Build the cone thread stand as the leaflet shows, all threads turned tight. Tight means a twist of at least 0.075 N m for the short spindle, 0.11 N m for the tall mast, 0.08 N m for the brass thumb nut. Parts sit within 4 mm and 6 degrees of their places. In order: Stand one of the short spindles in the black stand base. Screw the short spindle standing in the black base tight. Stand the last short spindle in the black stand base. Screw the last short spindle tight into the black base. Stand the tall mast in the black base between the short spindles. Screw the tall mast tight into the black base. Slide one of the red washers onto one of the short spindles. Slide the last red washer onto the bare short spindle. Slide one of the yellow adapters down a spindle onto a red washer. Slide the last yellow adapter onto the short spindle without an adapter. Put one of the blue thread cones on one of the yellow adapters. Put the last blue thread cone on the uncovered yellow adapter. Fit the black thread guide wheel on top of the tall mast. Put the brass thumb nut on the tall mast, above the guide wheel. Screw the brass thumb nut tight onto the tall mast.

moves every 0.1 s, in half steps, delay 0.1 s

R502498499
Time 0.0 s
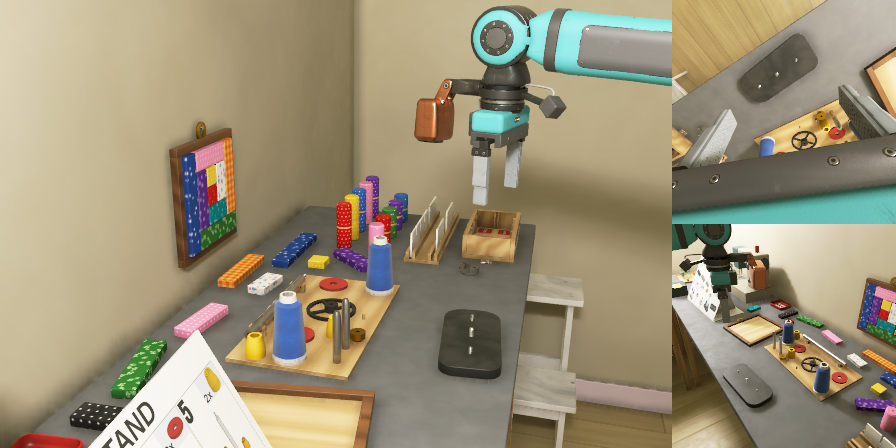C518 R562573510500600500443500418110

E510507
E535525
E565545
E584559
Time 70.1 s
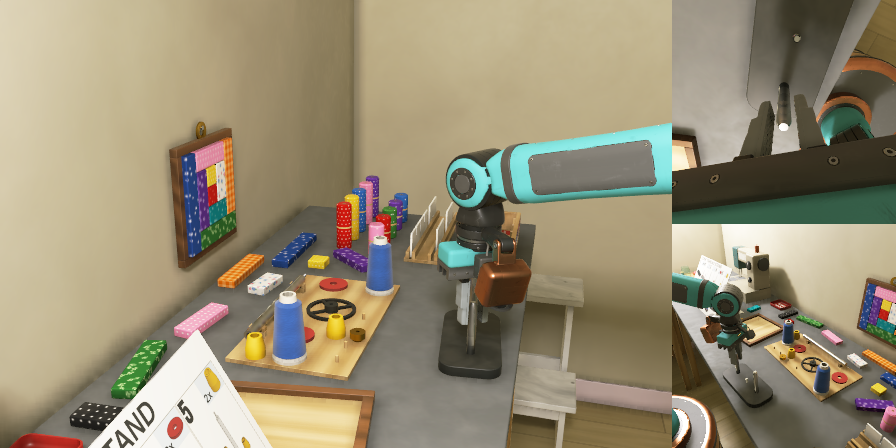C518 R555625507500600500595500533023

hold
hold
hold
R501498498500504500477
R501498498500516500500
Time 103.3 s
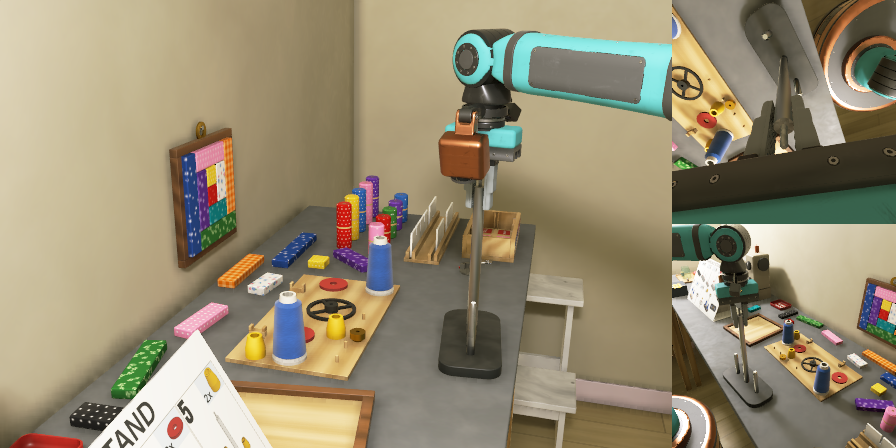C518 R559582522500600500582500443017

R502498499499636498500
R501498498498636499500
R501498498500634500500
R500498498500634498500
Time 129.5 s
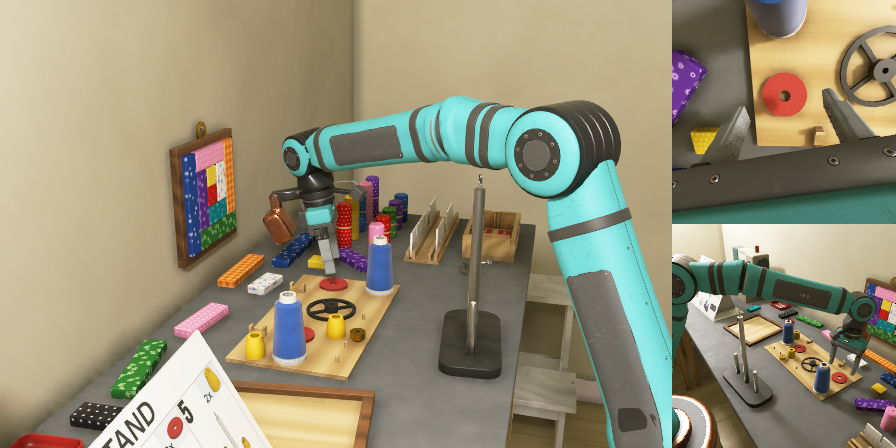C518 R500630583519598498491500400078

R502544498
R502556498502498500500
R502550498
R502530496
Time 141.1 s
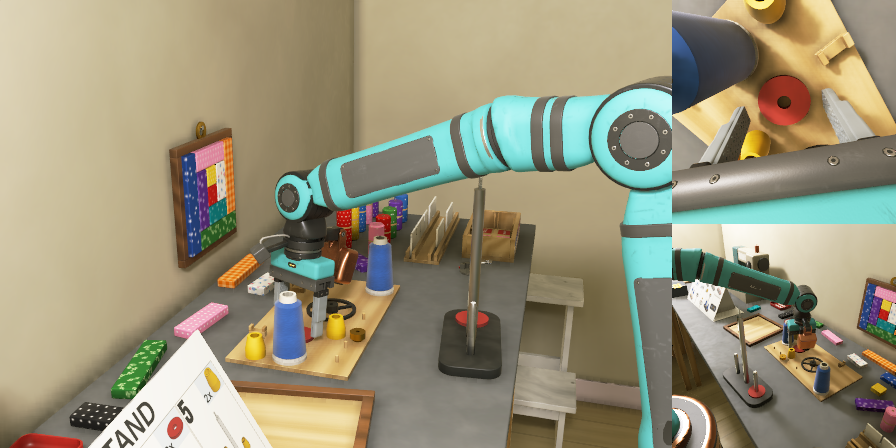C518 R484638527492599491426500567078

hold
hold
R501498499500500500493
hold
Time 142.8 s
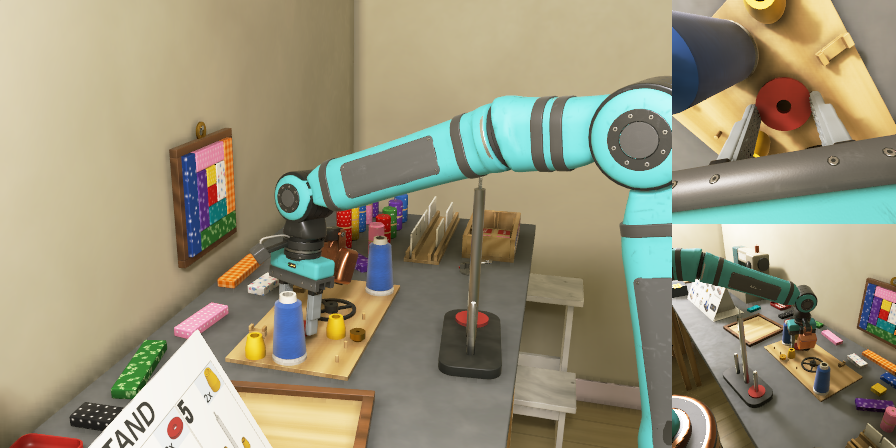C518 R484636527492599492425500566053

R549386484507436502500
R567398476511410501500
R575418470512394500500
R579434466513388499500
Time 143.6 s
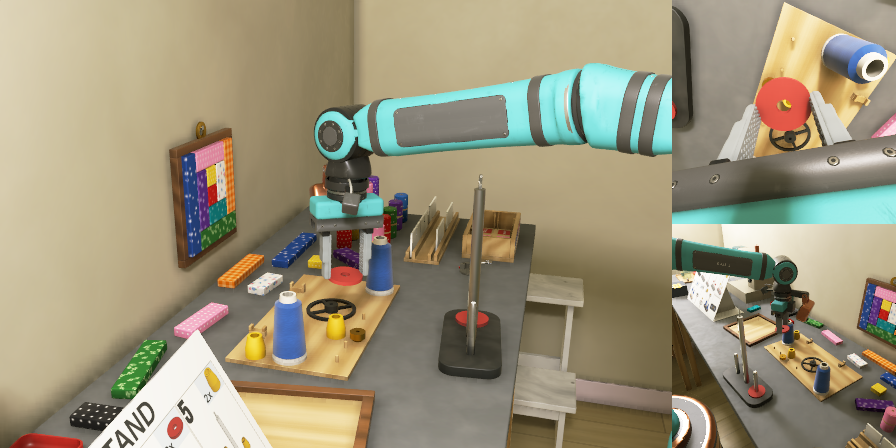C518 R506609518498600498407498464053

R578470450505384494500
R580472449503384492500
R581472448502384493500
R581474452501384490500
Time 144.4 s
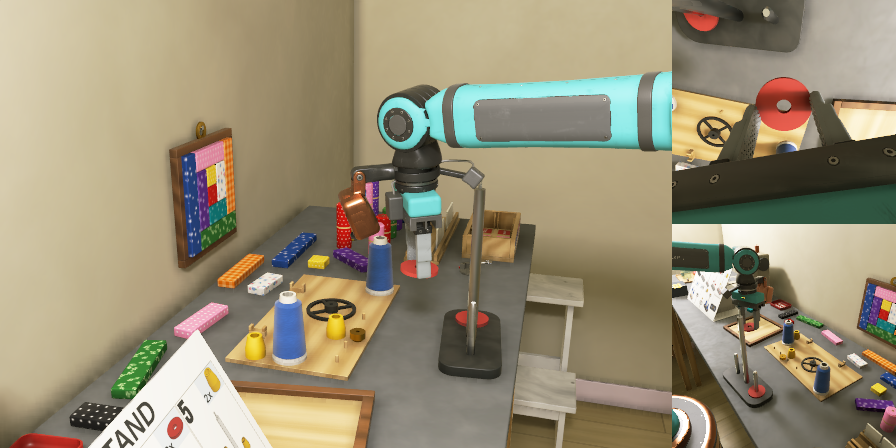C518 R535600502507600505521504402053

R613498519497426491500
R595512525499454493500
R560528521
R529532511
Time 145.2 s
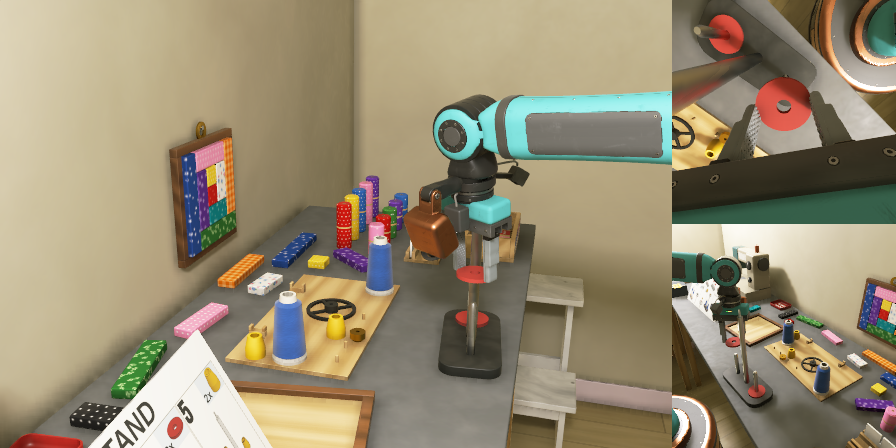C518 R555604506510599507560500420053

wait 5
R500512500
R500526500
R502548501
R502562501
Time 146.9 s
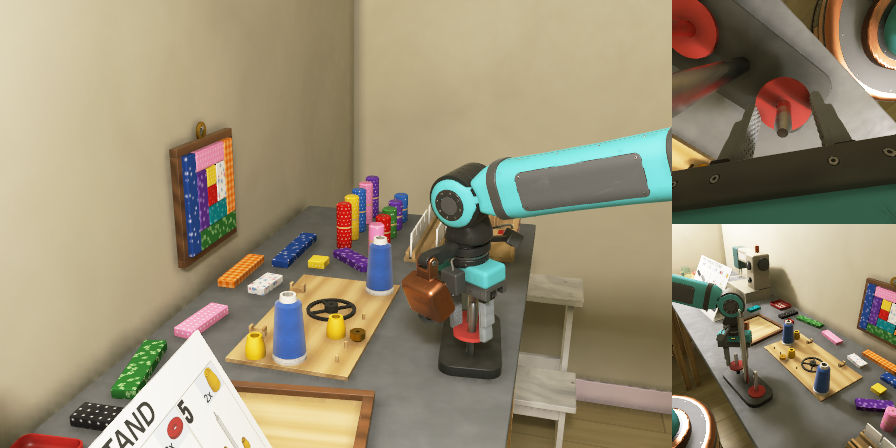C518 R555631506510599507560500420053

R501522498
R501516498
hold
hold
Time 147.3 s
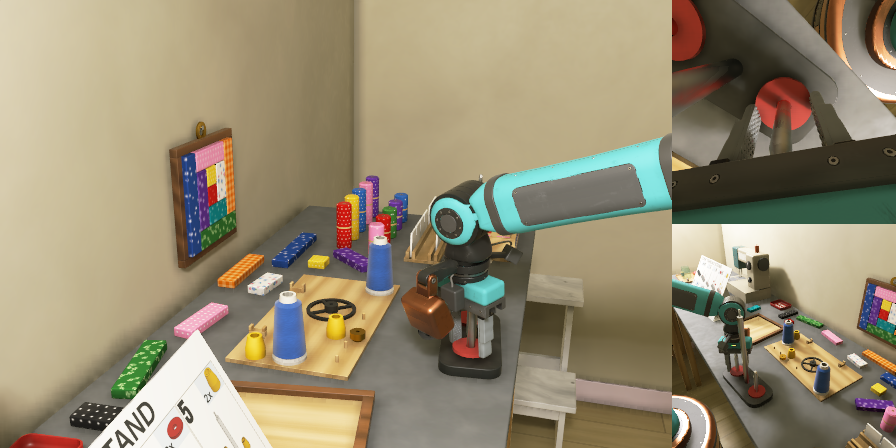C518 R555637506510599507560500420053

hold
hold
R502498501500500500519
hold
hold
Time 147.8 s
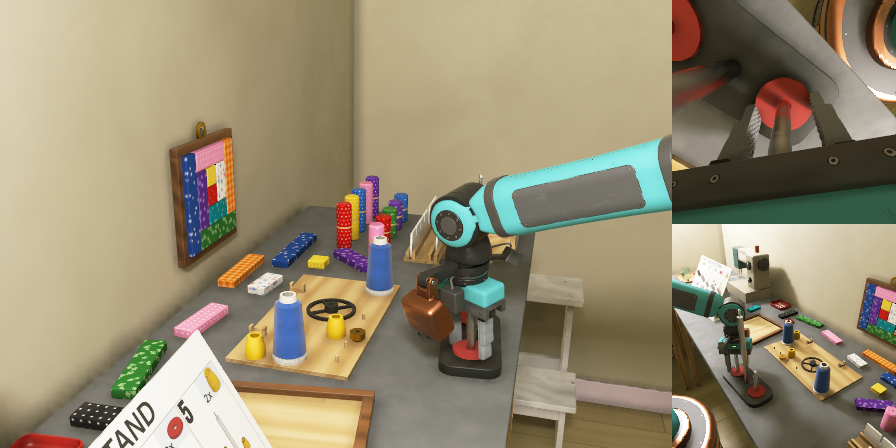C518 R555637506510599507560500420053

R501498498
R501486498
R501466498
R501432498
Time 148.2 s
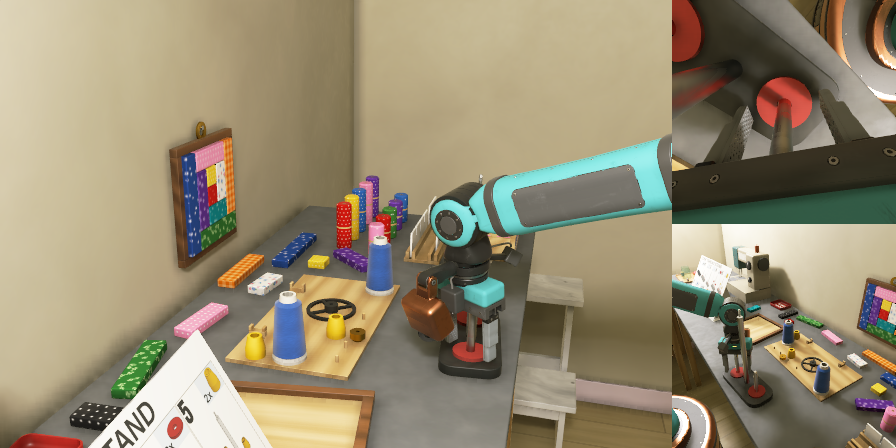C518 R555637506510599507560500420072

R501400498
R496374495
R484362488500504500500
R459370474500514500500
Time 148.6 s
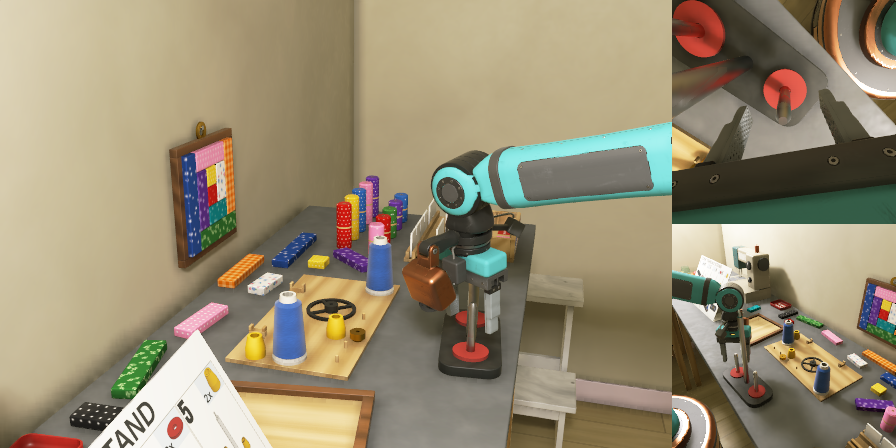C518 R555622506510599507560500420072

R427392458500526500500
R394420452499538502500
R370446461499548502500
R357466481497554501500
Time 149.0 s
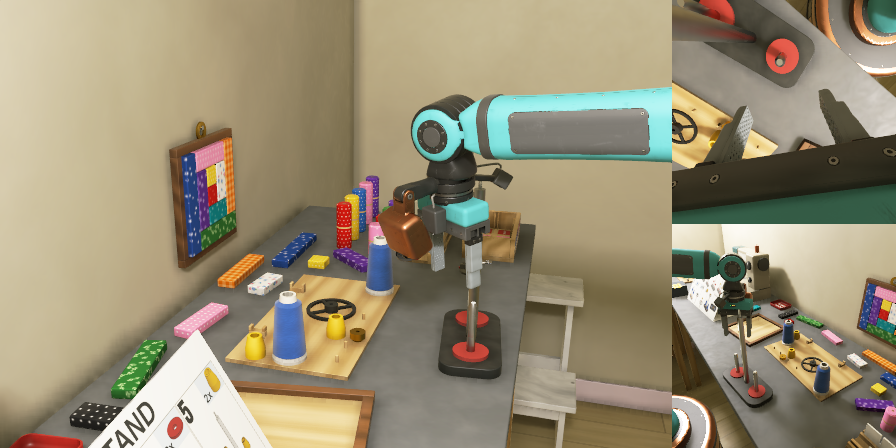C518 R544602501510599506549500413072

R350480504498556499500
R349488522498556499500
R351496535500556500500
R354502539500550500500
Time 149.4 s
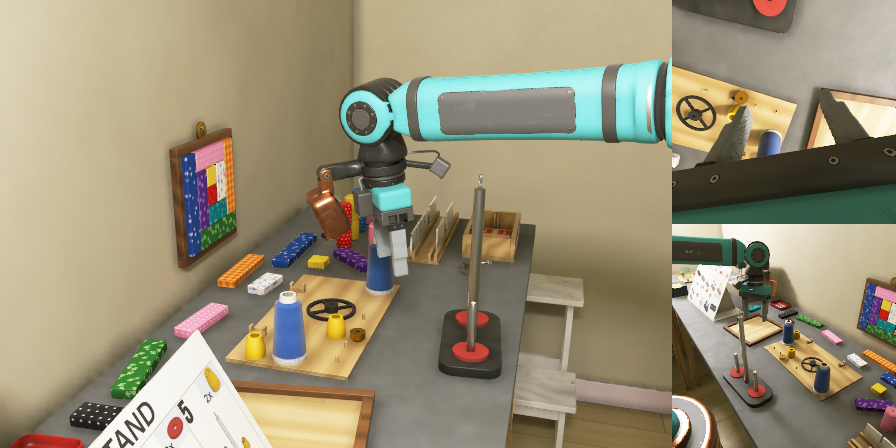C518 R519597500512599502519500402072

R353510539500538500500
R355522534500526500500
R357536528
R367556521
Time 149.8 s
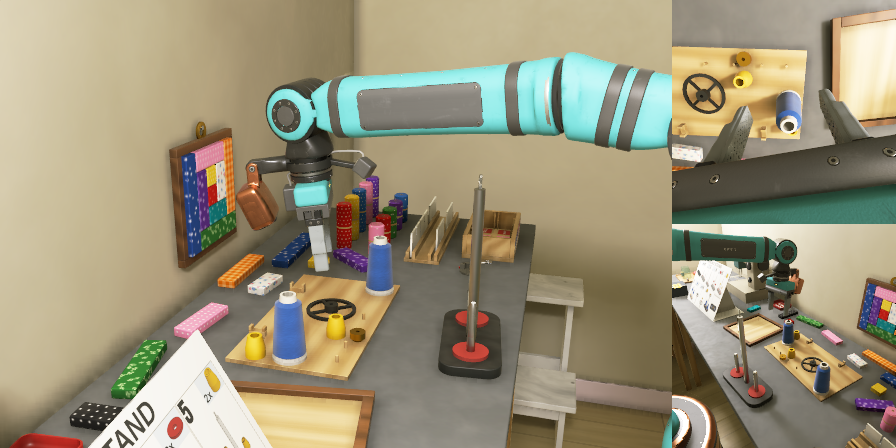C518 R493599507513599499493500400072

R381576516
R409592510
R440596505
R470584501
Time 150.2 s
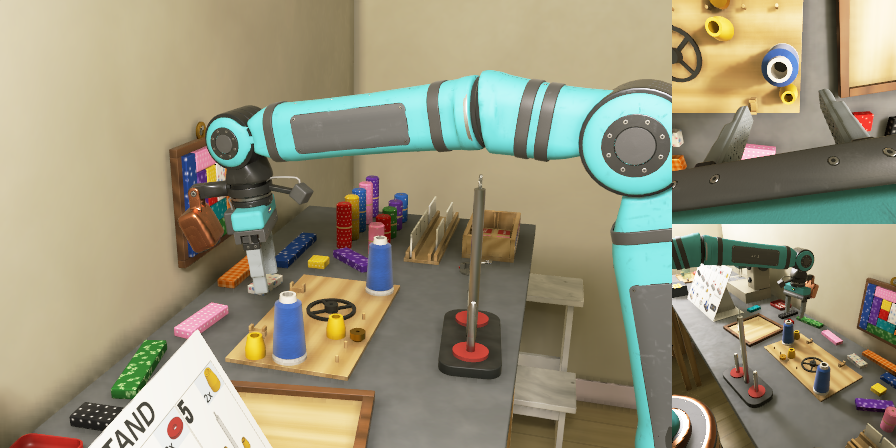C518 R472611510513599498491500400072

R490564499
R498540500
R502520500
hold
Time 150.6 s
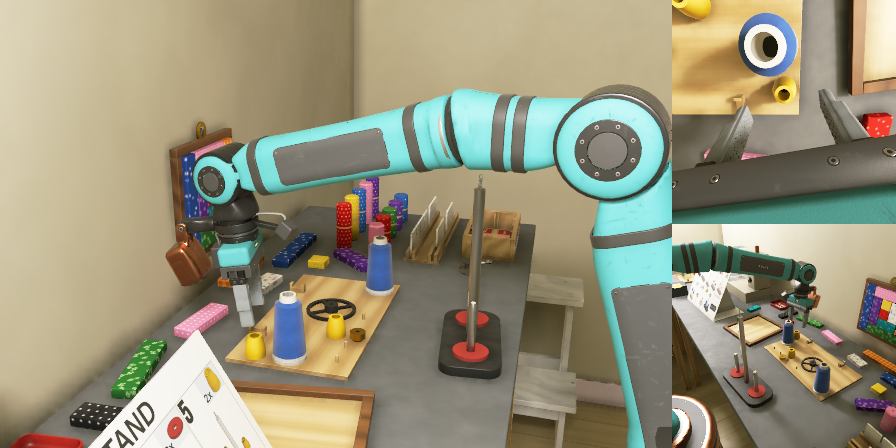C518 R468624510513599499491500400072

hold
hold
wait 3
R502512500500500500478
R502528500
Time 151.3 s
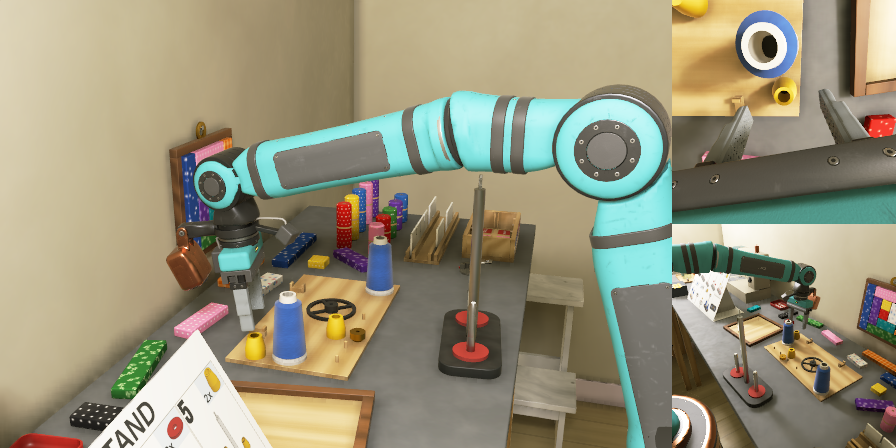C518 R468625510512599499491500400072

R502546502
R502552502
R502546502
R502534500
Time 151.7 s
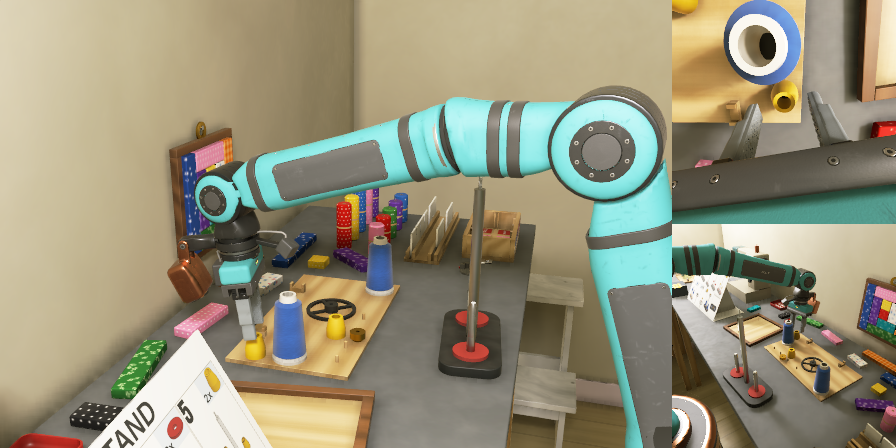C518 R468632511513599499491500400050

R502516500502498502500
hold
hold
R502498500500500500500
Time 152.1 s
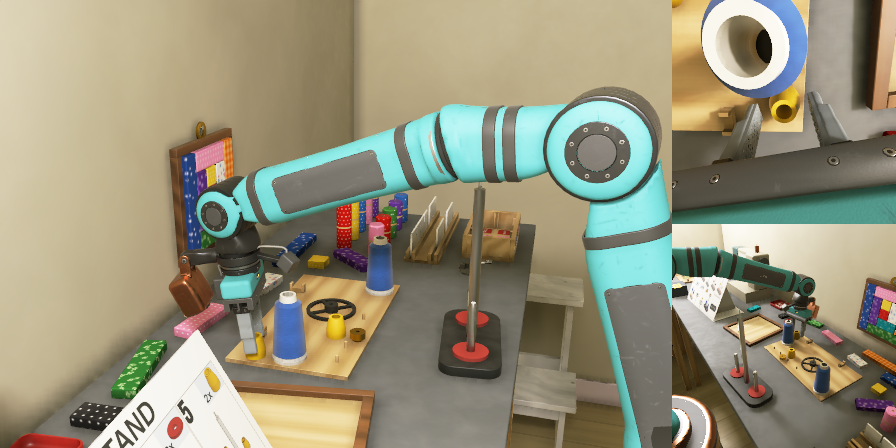C518 R468636511512599499492500400050

hold
R502498500500500500493
hold
R502498498500500500493
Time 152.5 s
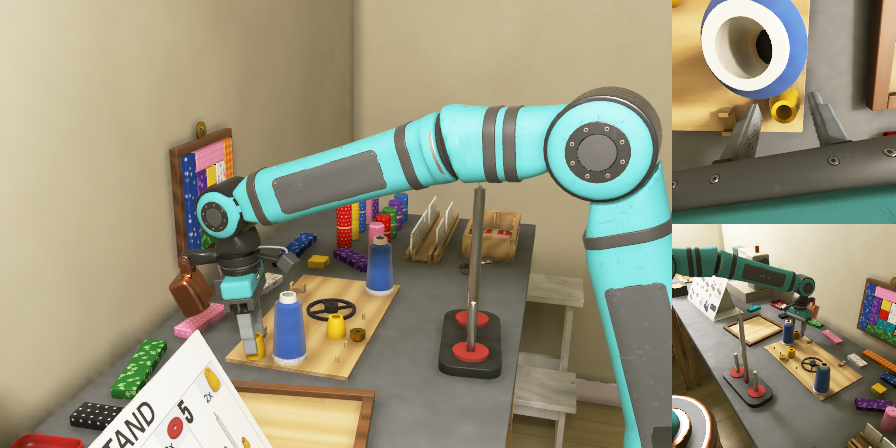C518 R468637511512599499492500400043

hold
R502498500500500500493
hold
R502496500500500500493
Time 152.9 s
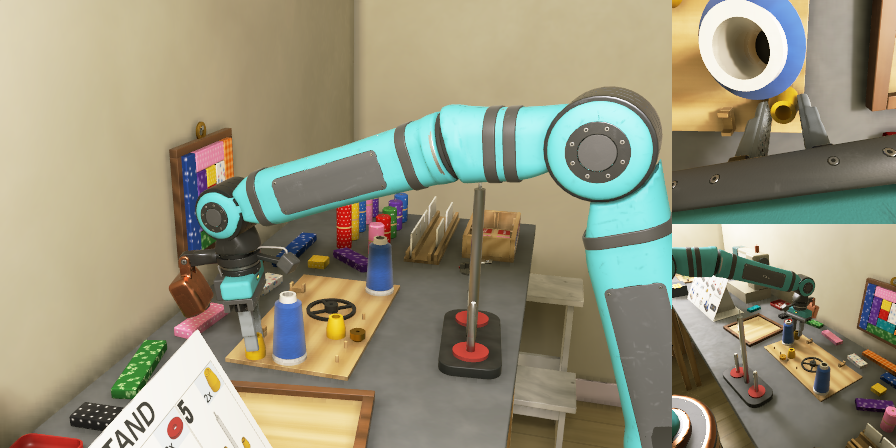C518 R468637511512599499492500400029

hold
R502494500500500500493
R502476500
R502452500
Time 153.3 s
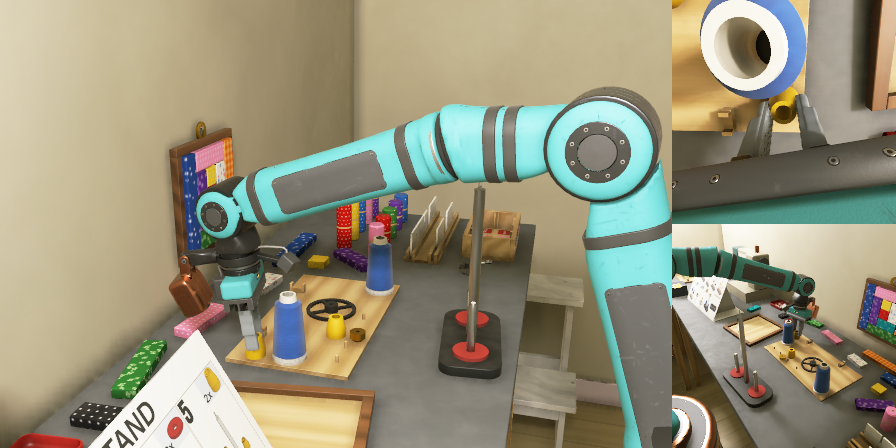C518 R468636511513599499492500400026

R502416500500498502500
R504386498500496502500
R510364497500490500500
R518354493500484500500
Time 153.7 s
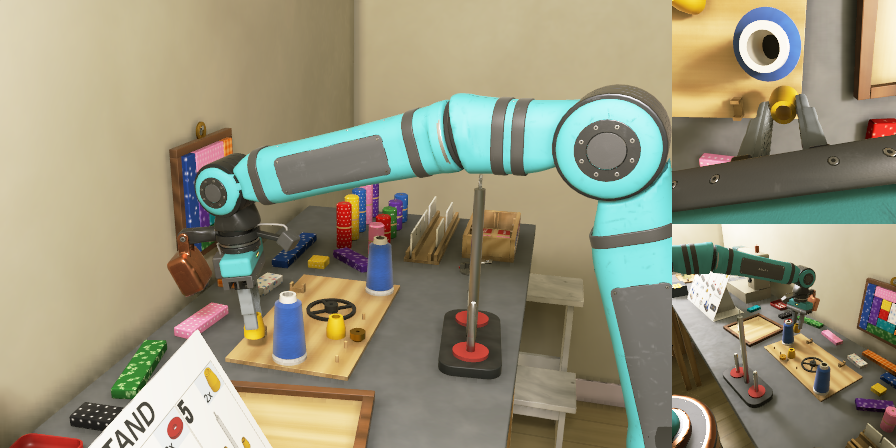C518 R468625511512599500493500400026

R533356486500478500500
R553368479500472500500
R588406467498468500500
R618448458498466500500
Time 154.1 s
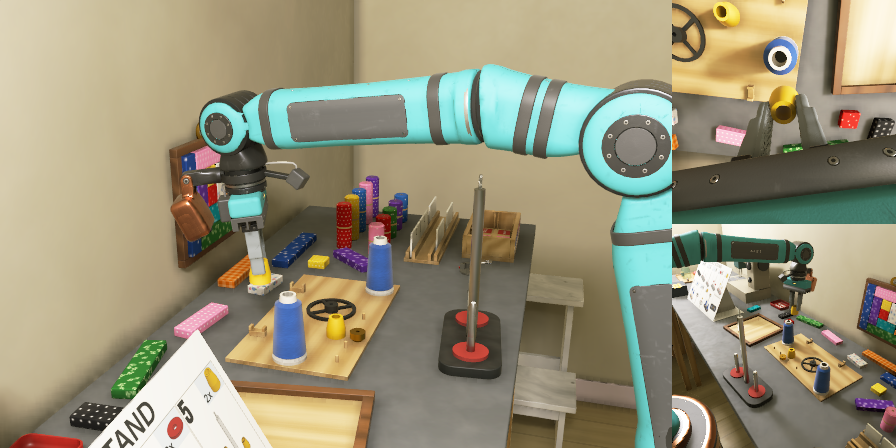C518 R472600509512599501505501400026

R637480454500466500500
R646494458500468500500
R648498468500468500500
R651498478500466500500
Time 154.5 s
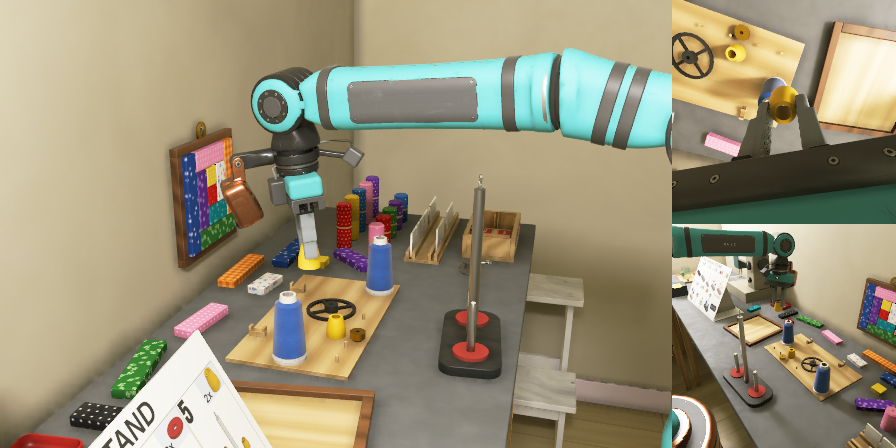C518 R494594501511599503525500403026

R652498489501466498500
R653498502501466498500
R651498514501468498500
R650498521501472498500
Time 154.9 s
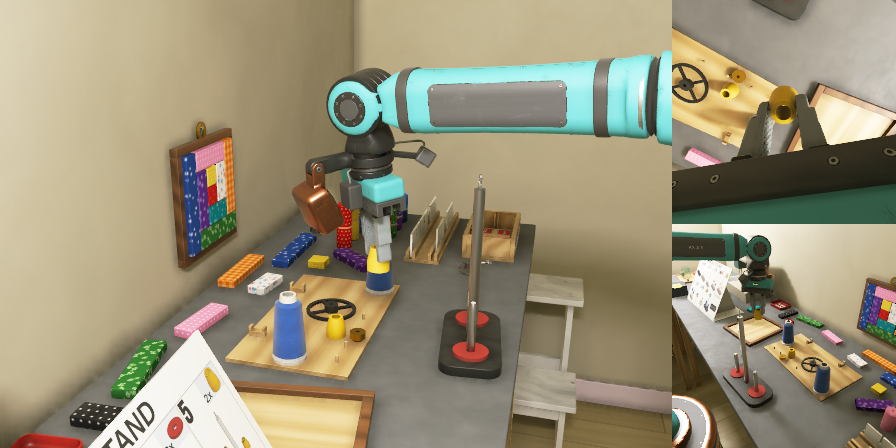C518 R520594499510599505545500411026

R646502530501476498500
R638510532499482497500
R609532528
R575550519501494498500
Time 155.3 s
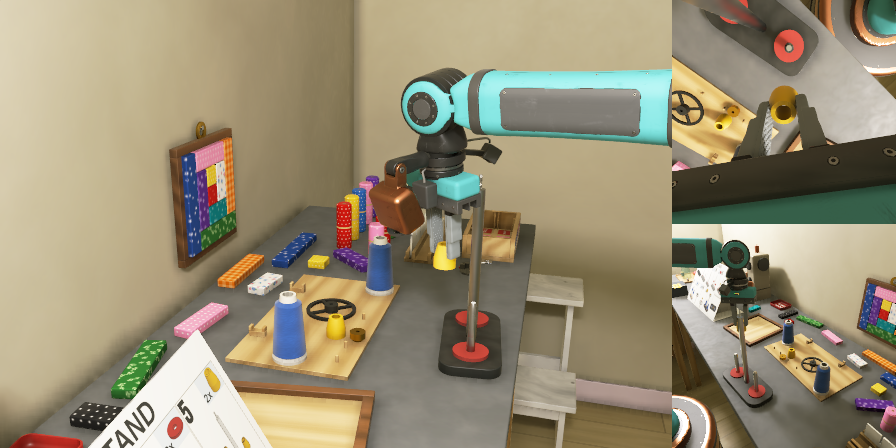C518 R546595503509599507558500419026

R539556511
R516546505
R506526502
R503510500
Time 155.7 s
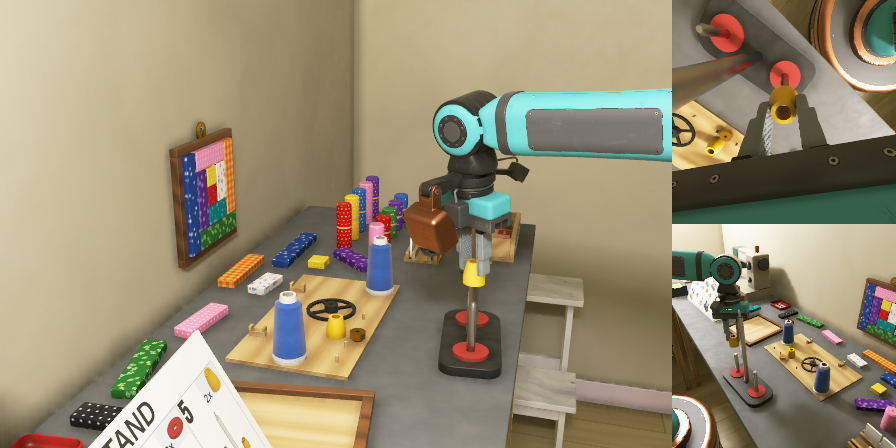C518 R555604506510599507560500420026

hold
hold
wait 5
R502512501
R502526501
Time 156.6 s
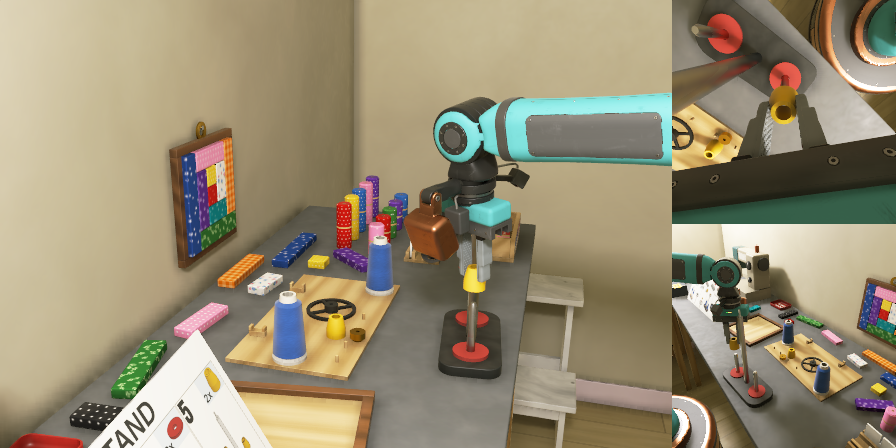C518 R555605506510599507560500420026

R502538501
R503540500
R501540498
R501544498
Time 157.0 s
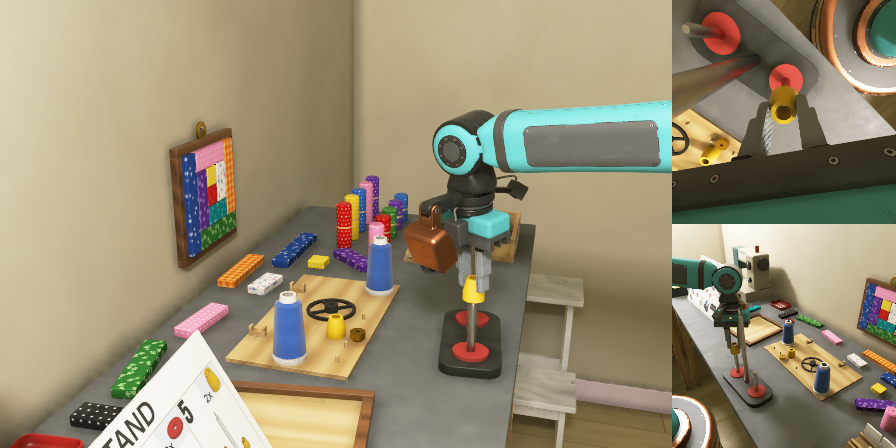C518 R555611506510599507560500420026

R501562498
R501582498
R501580498
R501564498
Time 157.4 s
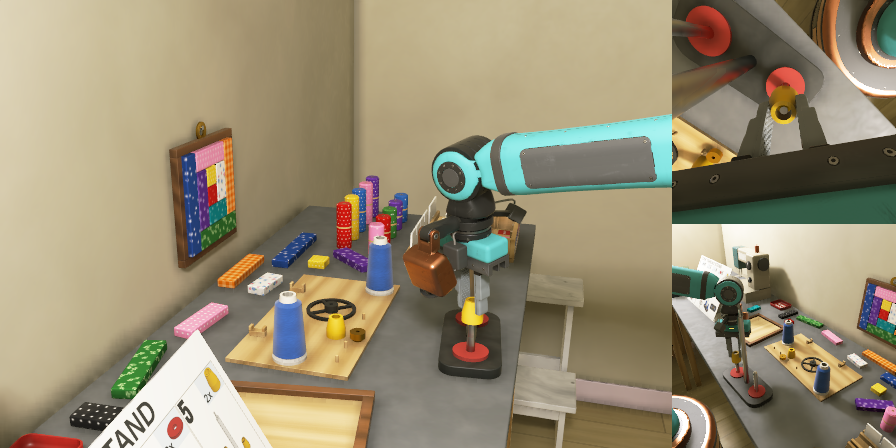C518 R555621506510599507560500420026

R503542500500500500500
R503526500
R501516498
R501510498
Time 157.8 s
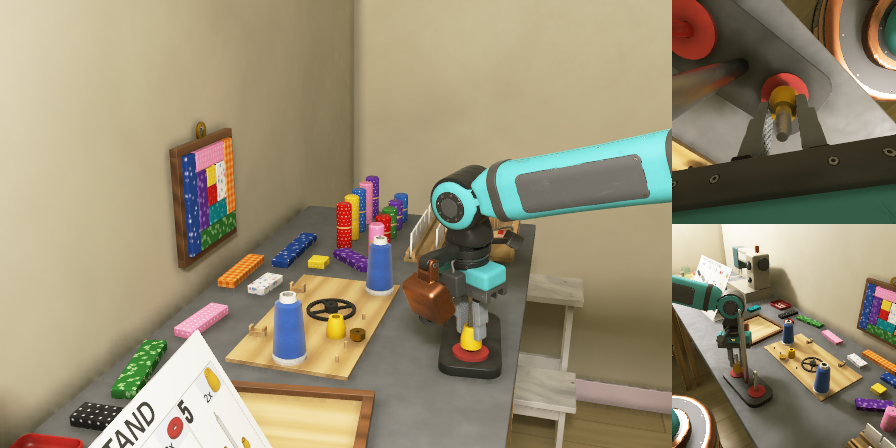C518 R556631506510599507560500420026

hold
hold
hold
R501498498500500500524
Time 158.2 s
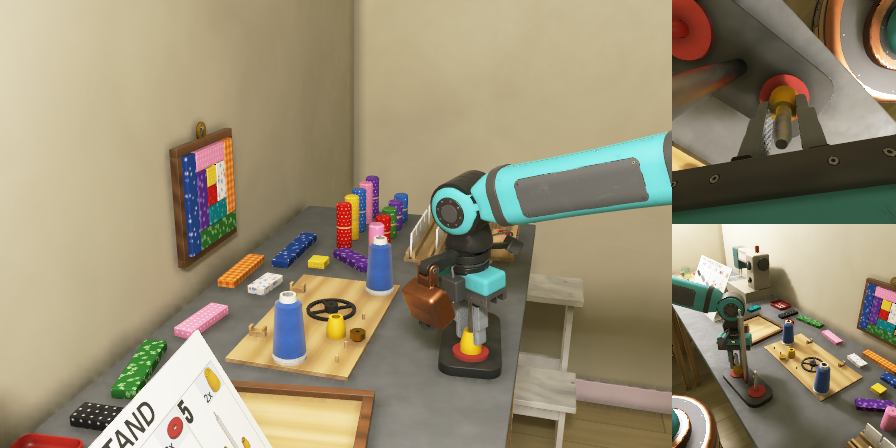C518 R555633506510599507560500420026

hold
hold
hold
R501496498
R501478498
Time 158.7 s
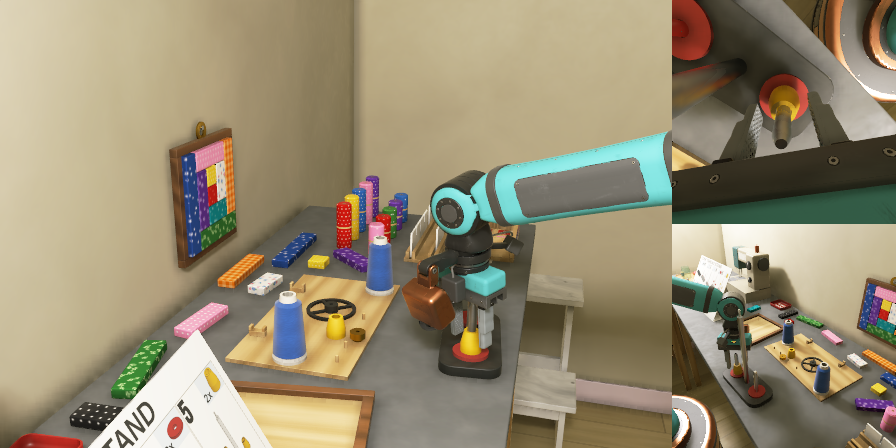C518 R555633506510599507560500420050

R501454498
R501420498
R495398496500502500500
R466400485500518500500
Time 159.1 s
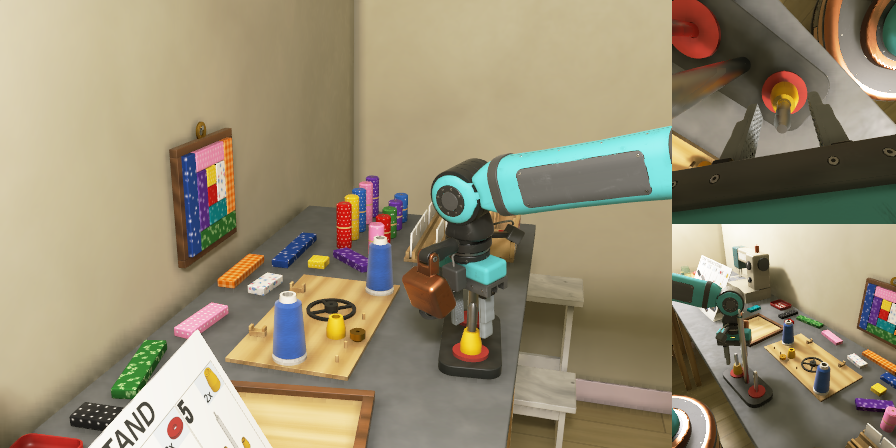C518 R555626506510599507560500420050

R429420474500538500500
R396452480498566499500
R381478499498590499500
R378496532499604497500
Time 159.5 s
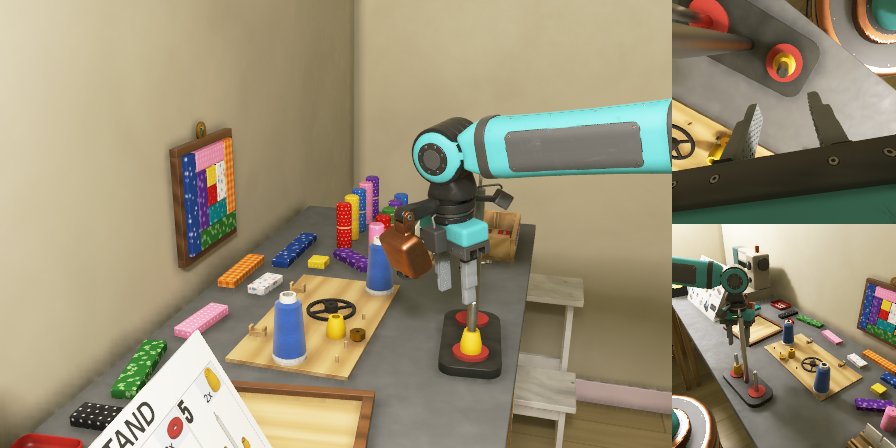C518 R546611503511599505544500410050

R384506560499606496500
R389512579501592496500
R393518588502572496500
R392524584502544498500
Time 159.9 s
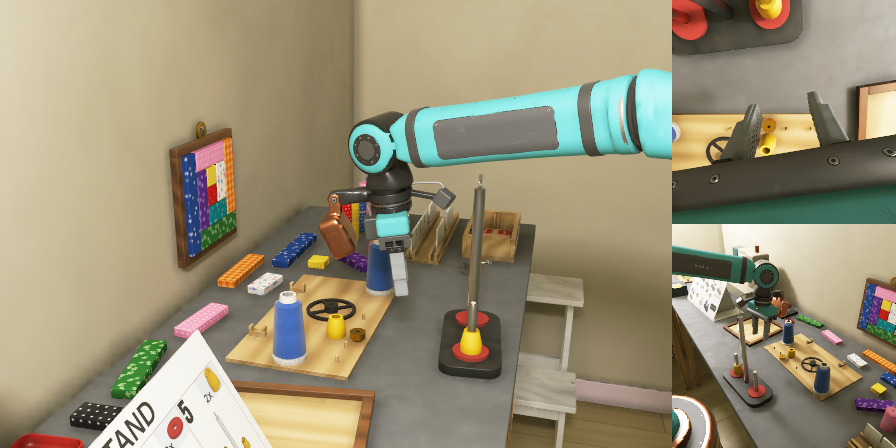C518 R525612512514599497484499401050

R394532574
R407540555
R428546537
R458546518
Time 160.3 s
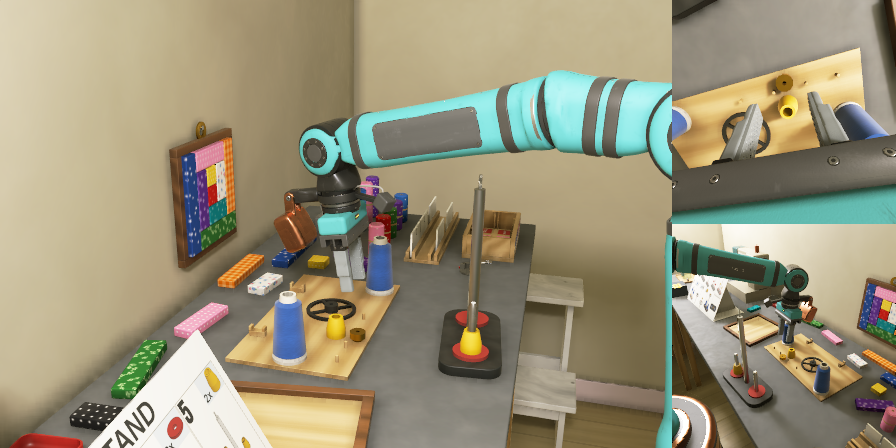C518 R506617525515599494465500406050

R481540507
R496524501
R500510500
hold
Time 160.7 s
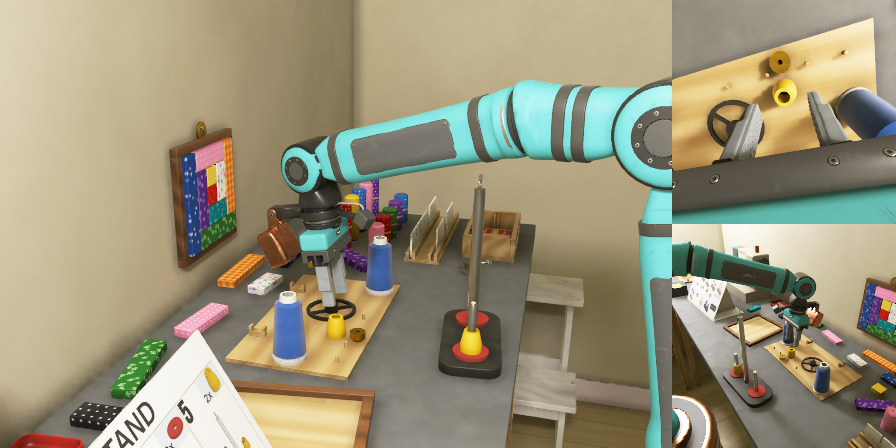C518 R501624528515599494466500406050

hold
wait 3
R502512499
R502528499
R503546501
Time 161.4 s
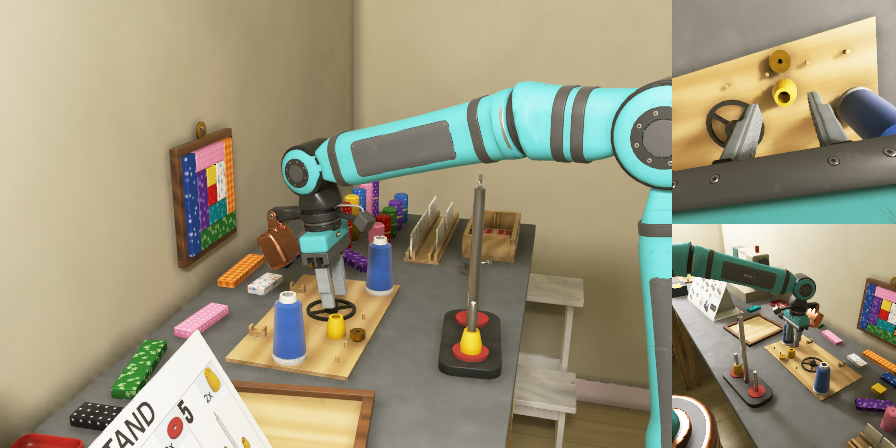C518 R501625528515599495466500406050

R504552499500498500500
R504546499
R502534499
R502520499
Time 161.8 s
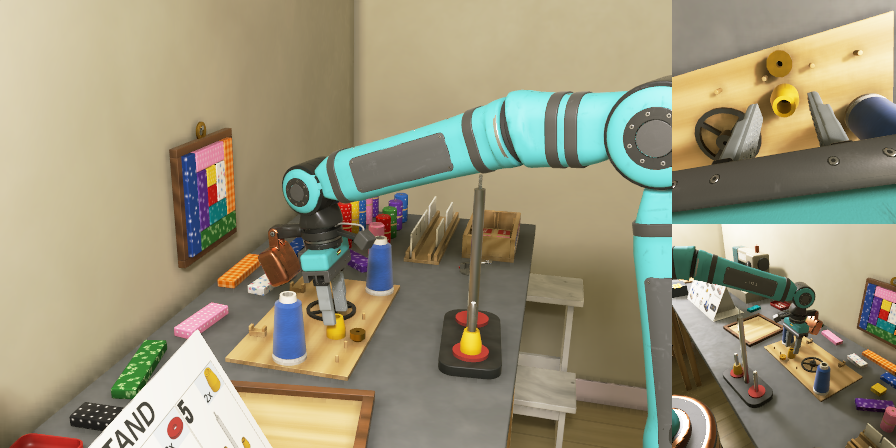C518 R501634528515599495466500406050

hold
hold
hold
R500496500500500500493
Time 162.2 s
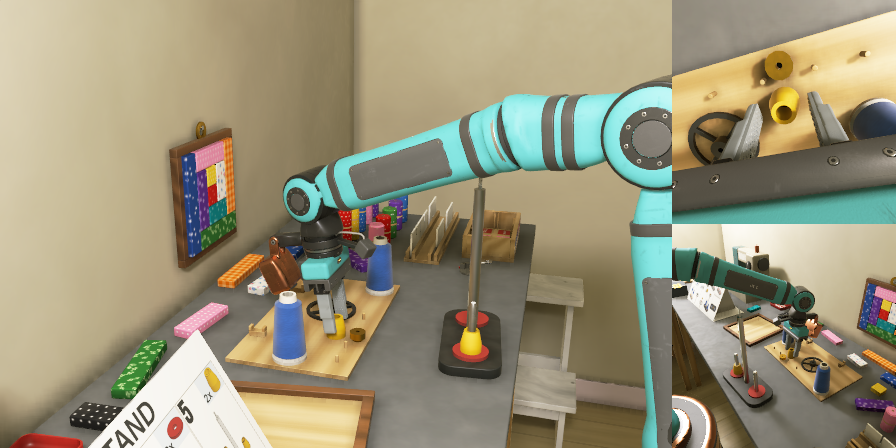C518 R501637528515599495467500406050

hold
R499498498500500500493
R501498497
R501498497500500500493
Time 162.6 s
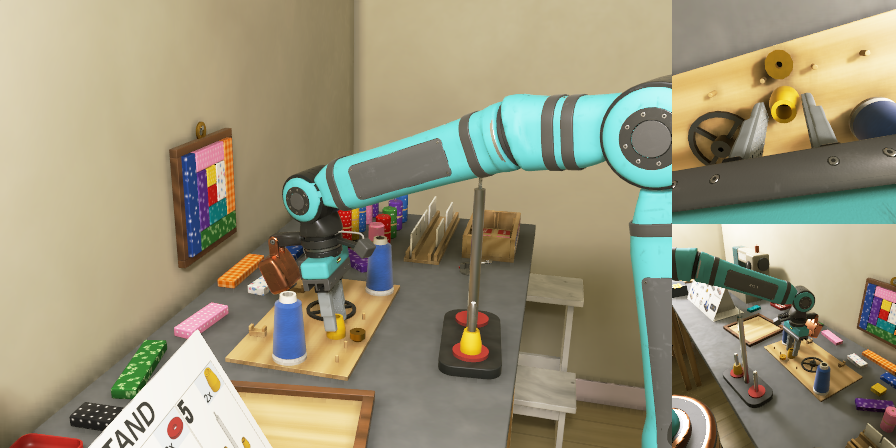C518 R501636528515599495467500406037

hold
R502498499500500500493
hold
R502498499500500500493
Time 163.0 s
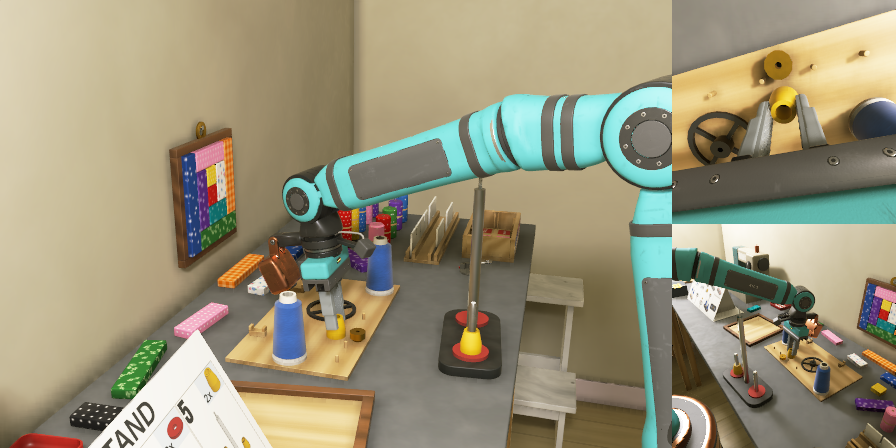C518 R501636528515599494467500406026

hold
R502494499
R502476499500500500504
R506450500502502499500
R529424504503514501500
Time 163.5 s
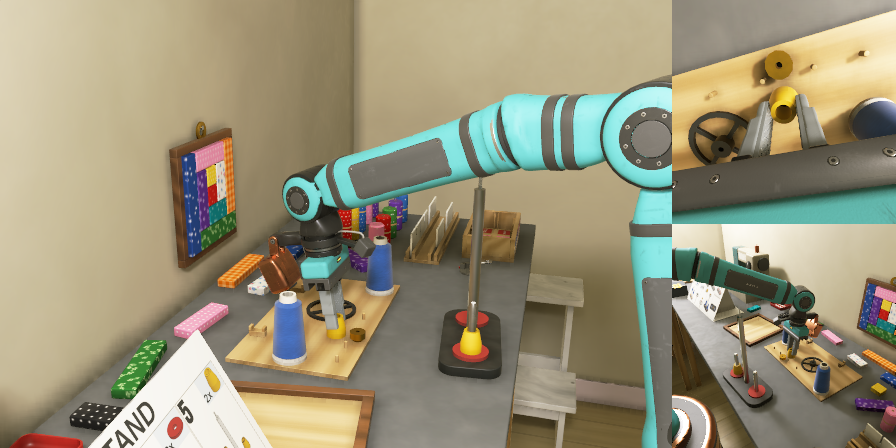C518 R501636528515599494467500406025

R557408511505530502500
R585408526506560504500
R598418540509586505500
R598434553508606507500
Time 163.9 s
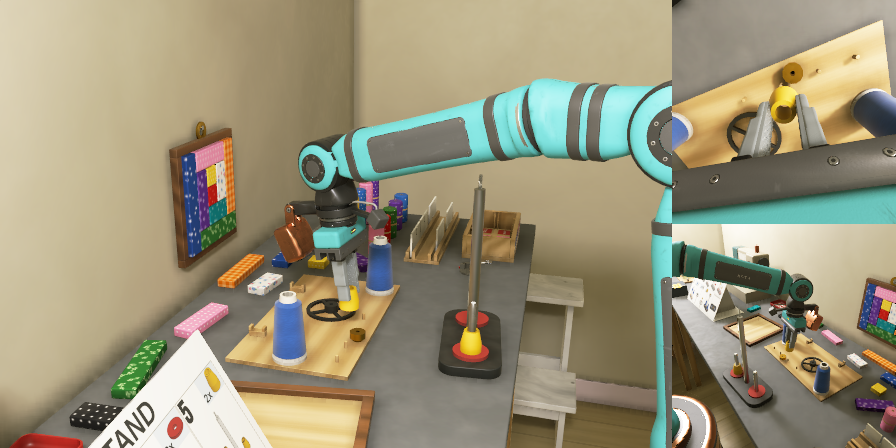C518 R507624529513599495456501410025

R592446561508614507500
R586454569506616505500
R583456574504618505500
R584458573500618504500
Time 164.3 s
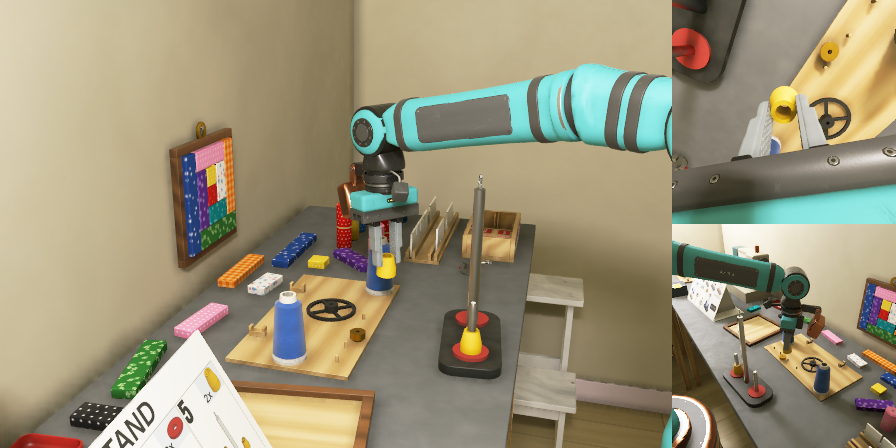C518 R525611540504600493408501461025

R587458567497618503500
R594458542496618504500
R601460512492616503500
R602466465492610502500
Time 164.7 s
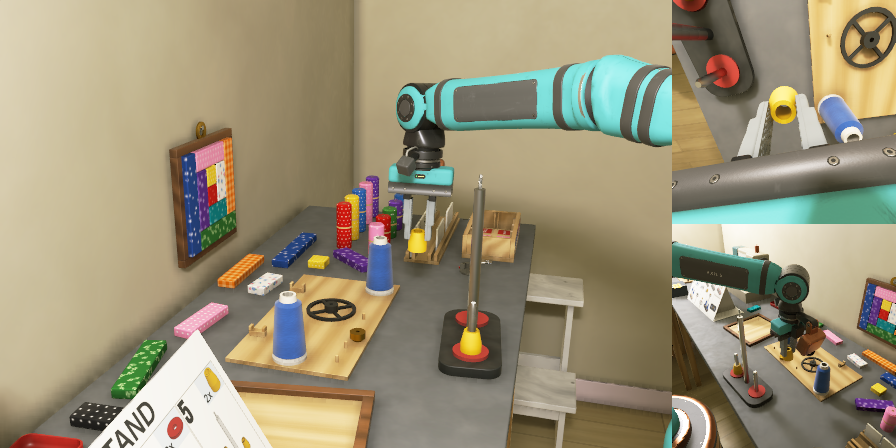C518 R540605552495600492405498531025

R597476427490598503500
R581492409491570502500
R562508415494542500500
R537524445
